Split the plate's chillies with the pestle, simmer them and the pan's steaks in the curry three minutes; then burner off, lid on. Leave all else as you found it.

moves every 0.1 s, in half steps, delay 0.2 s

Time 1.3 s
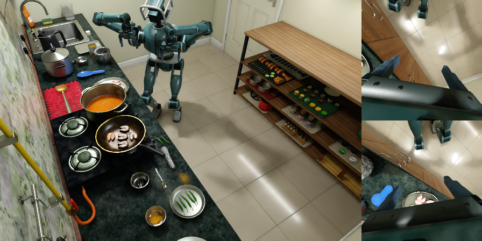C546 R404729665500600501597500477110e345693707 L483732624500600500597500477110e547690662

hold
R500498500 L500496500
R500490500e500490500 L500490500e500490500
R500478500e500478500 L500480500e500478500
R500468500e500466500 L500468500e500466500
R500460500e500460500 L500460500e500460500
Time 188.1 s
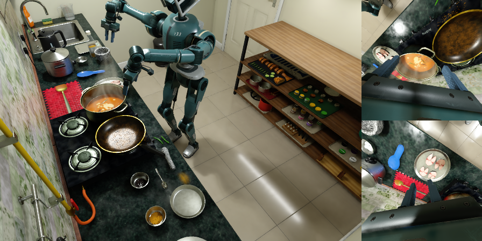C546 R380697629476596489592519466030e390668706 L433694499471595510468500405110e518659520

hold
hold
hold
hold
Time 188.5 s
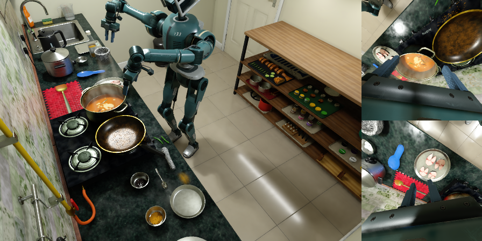C546 R380697629476596489592519466030e390668706 L433694499471595510468500405110e518659520

hold
hold
hold
hold
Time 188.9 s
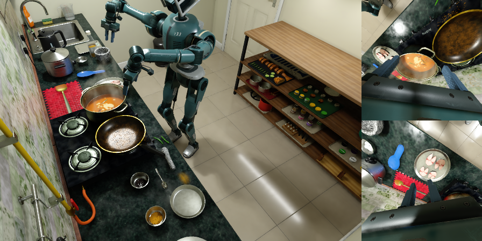C546 R380697629476596489592519466030e390668706 L433694499471595510468500405110e518659520

hold
hold
hold
hold
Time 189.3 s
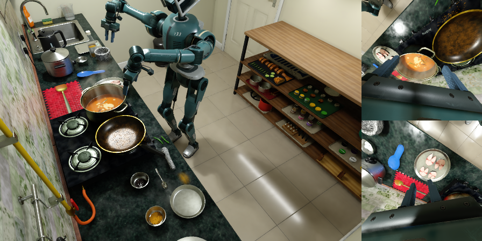C546 R380697629476596489592519466030e390668706 L433694499471595510468500405110e518659520

hold
hold
hold
hold
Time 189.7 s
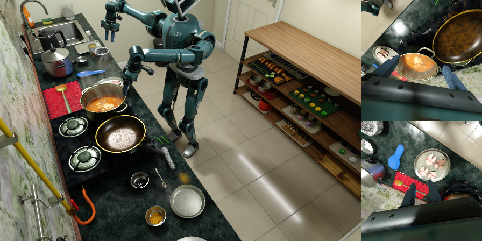C546 R380697629476596489592519466030e390668706 L433694499471595510468500405110e518659520

hold
hold
hold
hold
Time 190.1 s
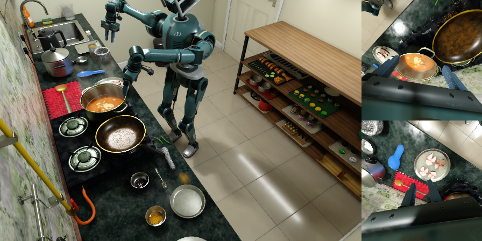C546 R380697629476596489592519466030e390668706 L433694499471595510468500405110e518659520

hold
hold
hold
hold
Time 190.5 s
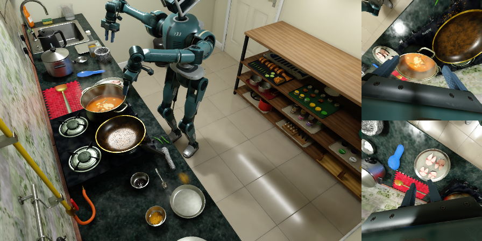C546 R380697629476596489592519466030e390668706 L433694499471595510468500405110e518659520

hold
hold
hold
hold
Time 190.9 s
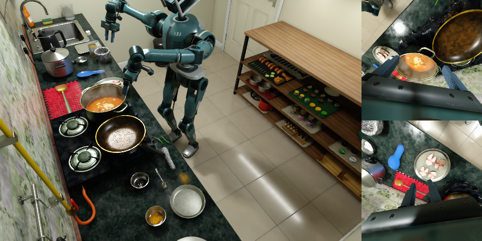C546 R380697629476596489592519466030e390668706 L433694499471595510468500405110e518659520

hold
hold
hold
hold
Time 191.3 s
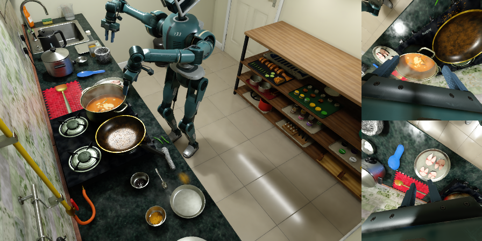C546 R380697629476596489592519466030e390668706 L433694499471595510468500405110e518659520

hold
hold
hold
hold
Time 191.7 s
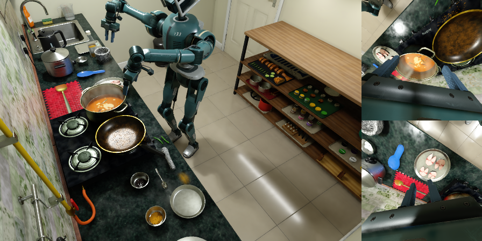C546 R380697629476596489592519466030e390668706 L433694499471595510468500405110e518659520

hold
hold
hold
hold
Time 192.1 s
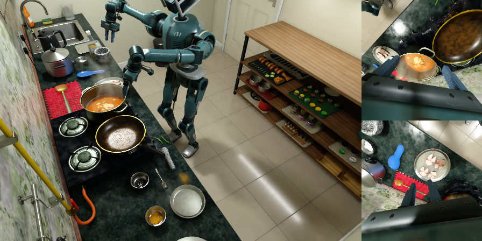C546 R380697629476596489592519466030e390668706 L433694499471595510468500405110e518659520

hold
hold
hold
hold
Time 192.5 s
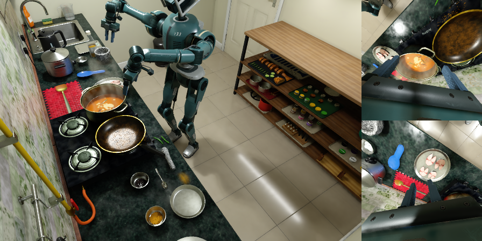C546 R380697629476596489592519466030e390668706 L433694499471595510468500405110e518659520

hold
hold
hold
hold
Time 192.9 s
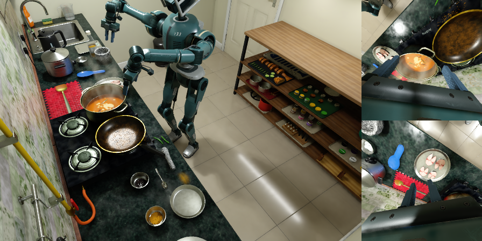C546 R380697629476596489592519466030e390668706 L433694499471595510468500405110e518659520

hold
hold
hold
hold
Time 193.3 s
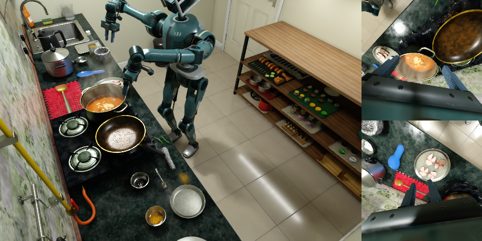C546 R380697629476596489592519466030e390668706 L433694499471595510468500405110e518659520

hold
hold
hold
hold
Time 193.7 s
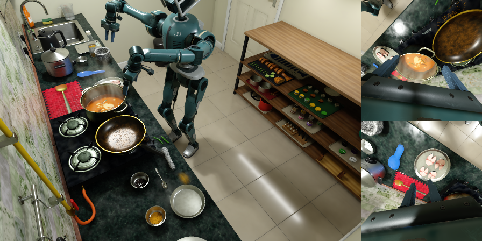C546 R380697629476596489592519466030e390668706 L433694499471595510468500405110e518659520

hold
hold
hold
hold
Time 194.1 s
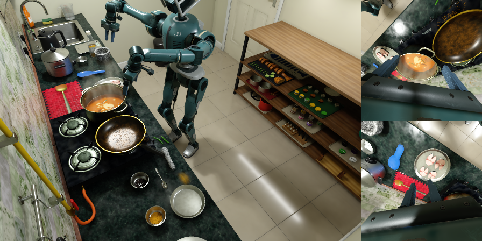C546 R380697629476596489592519466030e390668706 L433694499471595510468500405110e518659520

hold
hold
hold
hold
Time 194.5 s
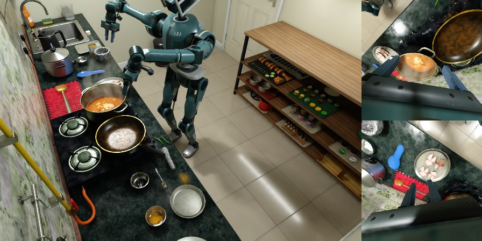C546 R380697629476596489592519466030e390668706 L433694499471595510468500405110e518659520

hold
hold
hold
hold
